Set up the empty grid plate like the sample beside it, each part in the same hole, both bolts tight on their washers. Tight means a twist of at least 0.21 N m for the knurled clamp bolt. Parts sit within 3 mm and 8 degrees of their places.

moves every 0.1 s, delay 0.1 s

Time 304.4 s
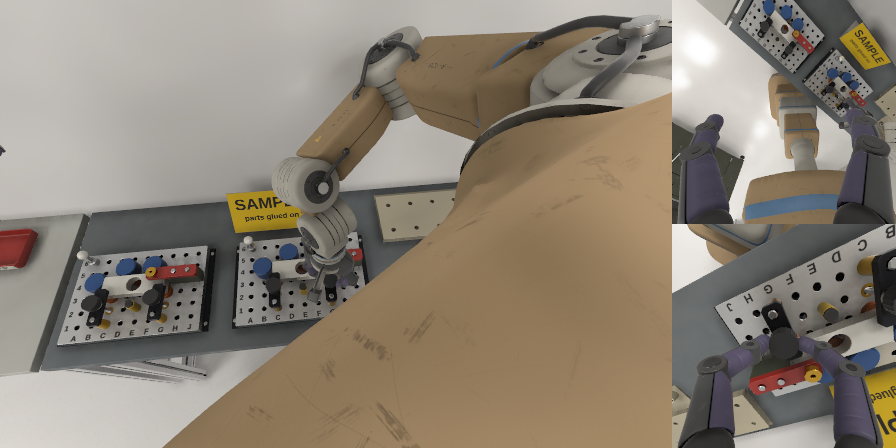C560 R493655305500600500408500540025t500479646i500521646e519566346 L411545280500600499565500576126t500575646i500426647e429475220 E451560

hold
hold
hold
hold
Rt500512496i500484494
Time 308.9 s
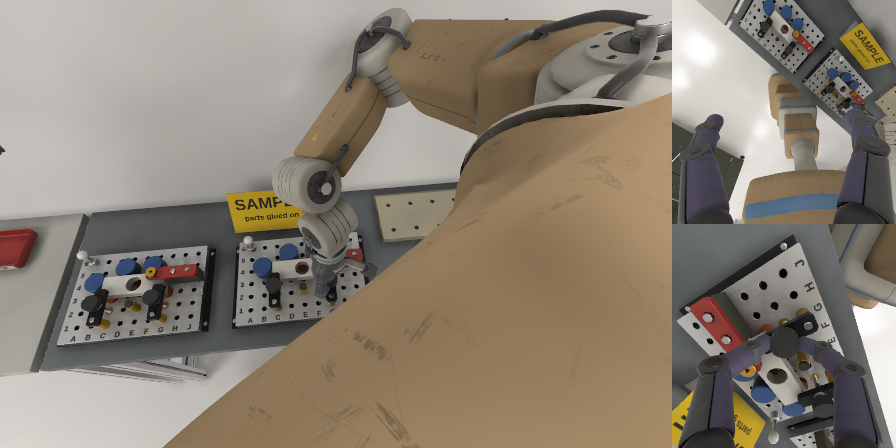C560 R493655305500600500456500410024t500480646i500521646e515561347 L411545280500600499565500576126t500575646i500426647e429475220 E451560

R500498498500518500500
R500498498500514500500
R500498498500510500500
R500498498500498500500
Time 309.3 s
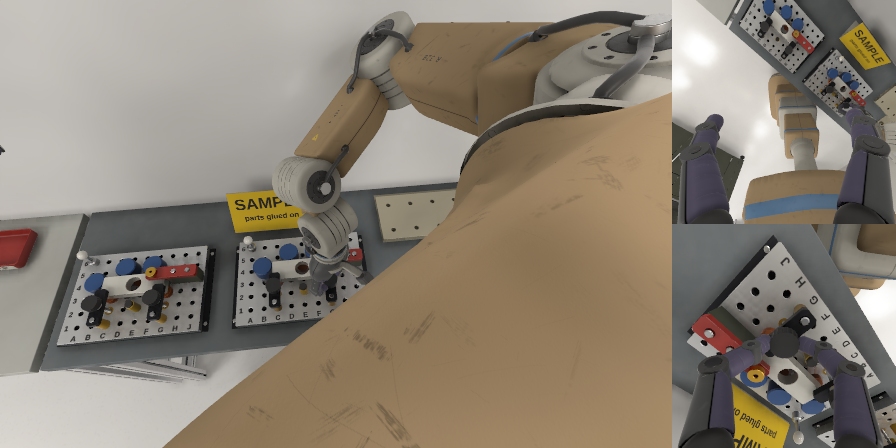C560 R493655305500600500439500421024t500480646i500521646e516562347 L411545280500600499565500576126t500575646i500426647e429475220 E451560

hold
hold
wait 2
R500498498500503500500
R500498498500505500500
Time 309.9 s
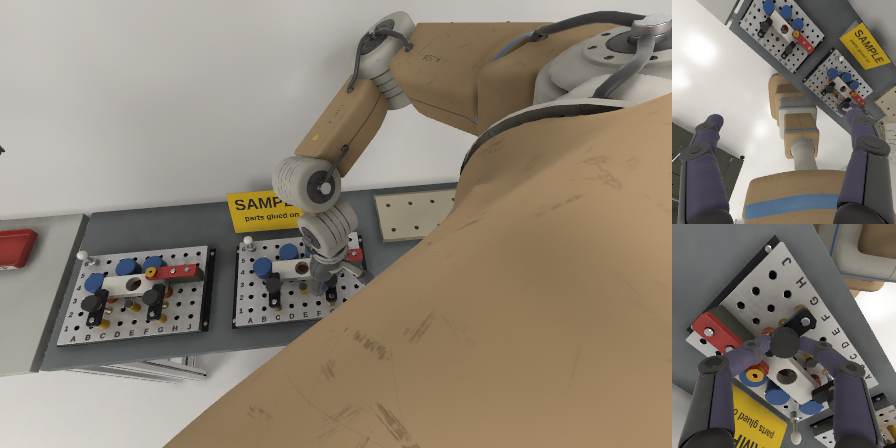C560 R493655305500600500442500419024t500480646i500521646e516562347 L411545280500600499565500576126t500575646i500426647e429475220 E451560

R500498498500505500500
R500498498500505500500
hold
hold
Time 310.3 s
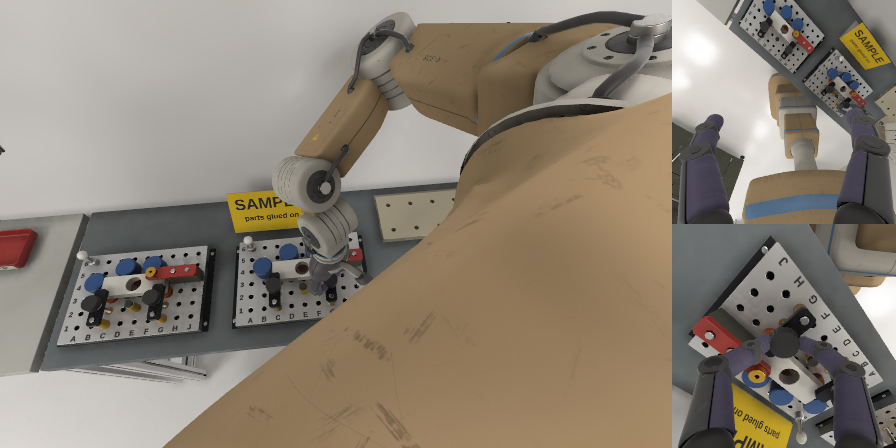C560 R493655305500600500437500422024t500480646i500521646e516562347 L411545280500600499565500576126t500575646i500426647e429475220 E451560

hold
Rt500514495i500480493
Rt500499500i500499500
Rt500498500i500502500
Rt500496500i500504500
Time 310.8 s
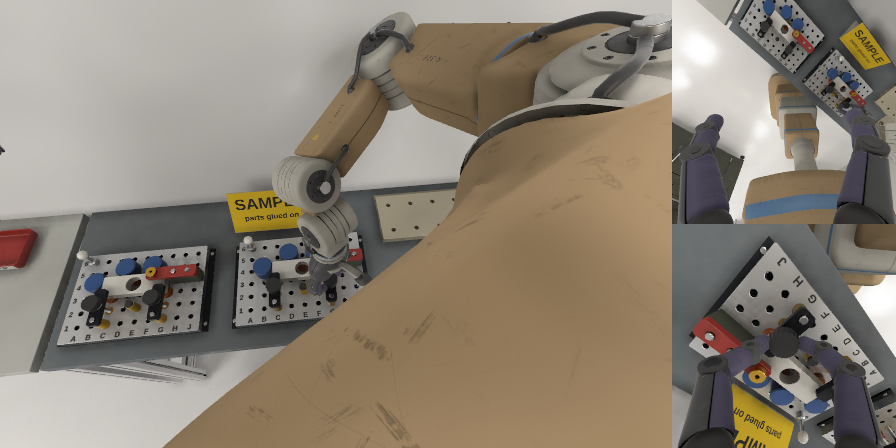C560 R493655305500600500437500423027t500478646i500521646e516562347 L411545280500600499565500576126t500575646i500426647e429475220 E451560

Rt500492500i500509500
Rt500491500i500509500
Rt500494500i500506500
Rt500498500i500502500
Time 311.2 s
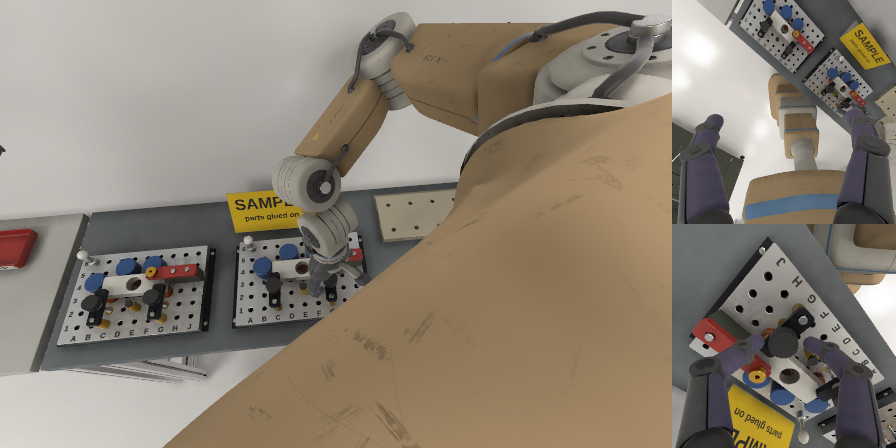C560 R493655305500600500436500423044t500469646i500530646e516562347 L411545280500600499565500576126t500575646i500426647e429475220 E451560

R500496499
R500492499
R500485499
R501479499e494485504
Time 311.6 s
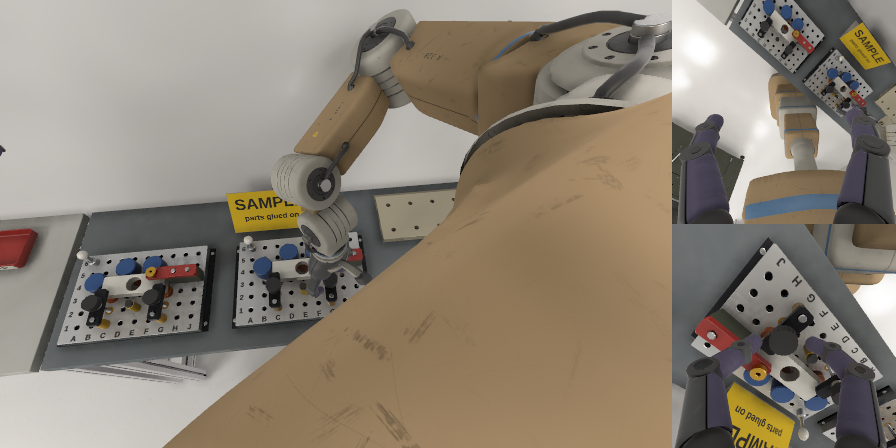C560 R493653305500600500436500423046t500468646i500531646e516561347 L411545280500600499565500576126t500575646i500426647e429475220 E451560

R500471498e487474505
R499464498e481462505
R499459499e479452503
R500459499e483450502
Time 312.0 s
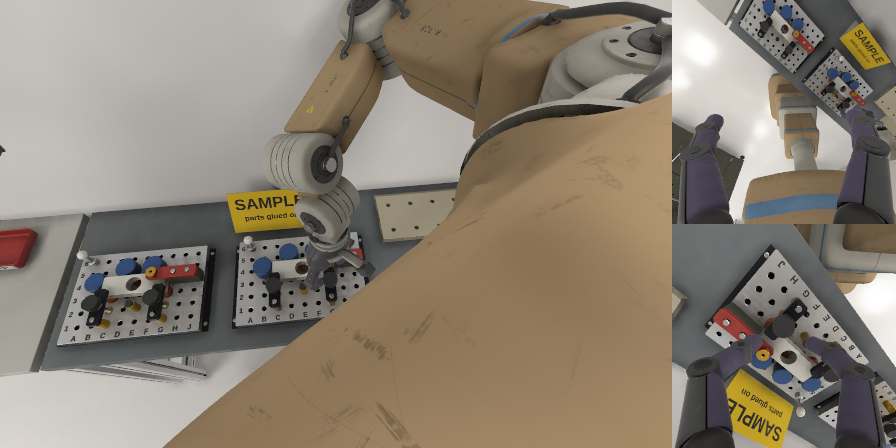C560 R493641305499600500436499423046t500468646i500531646e511551349 L411545280500600499565500576126t500575646i500426647e429475220 E451560

R501464499e490459500
R501469498e496470500
R501478498e499481500
R500486498e501490501
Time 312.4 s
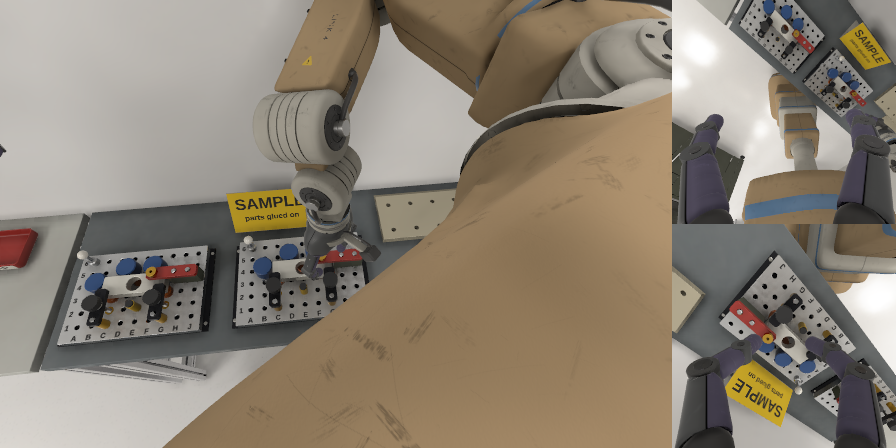C560 R493627305499600500436500423046t500468646i500531646e507535350 L411545280500600499565500576126t500575646i500426647e429475220 E451560

R500493499
hold
R500499498
hold
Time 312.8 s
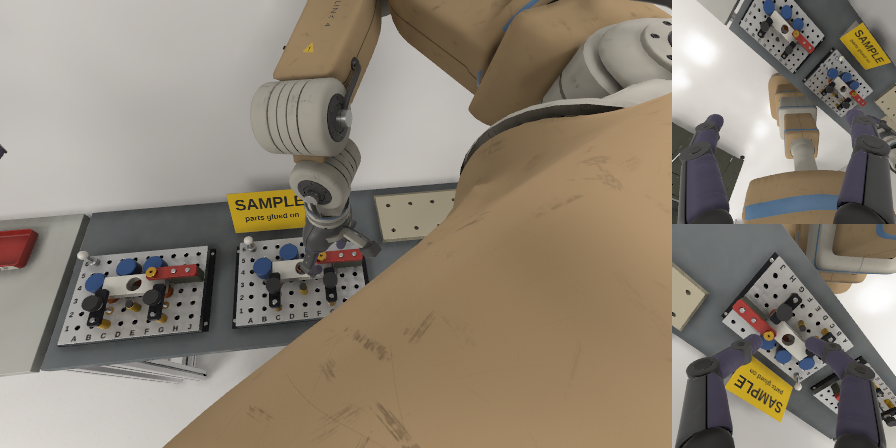C560 R493625305500600500436500423046t500468646i500531646e507532350 L411546280500600499565500576126t500575646i500426647e429475220 E451560

R500498498
hold
hold
hold
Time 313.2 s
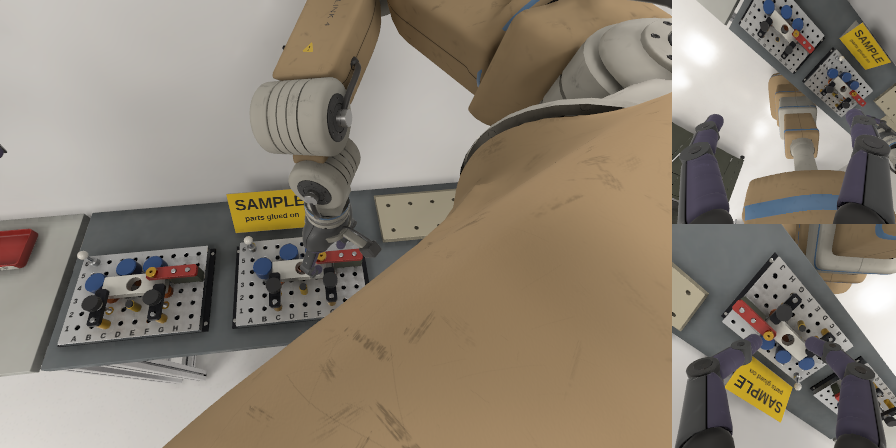C560 R493625305500600500436500423046t500468646i500531646e507532350 L411546280500600499565500576126t500575646i500426647e429475220 E451560

hold
hold
hold
hold
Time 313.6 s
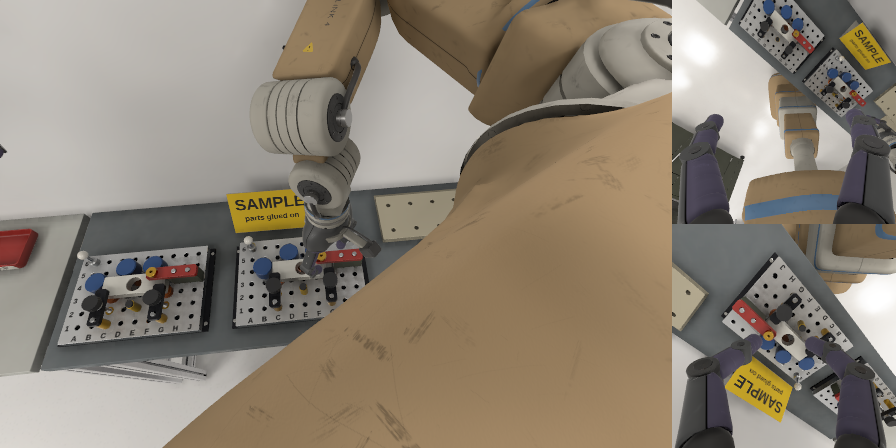C560 R493625305500600500436500423046t500468646i500531646e507532350 L411546280500600499565500576126t500575646i500426647e429475220 E451560

done
